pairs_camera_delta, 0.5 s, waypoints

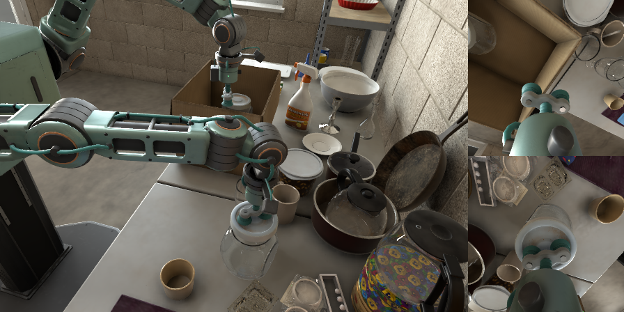R 45 134 666, -6 80 60, -93 18 -33, 0. L -19 -161 872, -4 80 60, 3 60 -80, 40. Camera 1411, 6 -79 -61

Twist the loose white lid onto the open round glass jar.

R: position x=-1 y=+6 z=+5 rotation rx=+0.0 ry=+0.0 rz=+0.1 | L: position x=+0 y=+0 z=+0
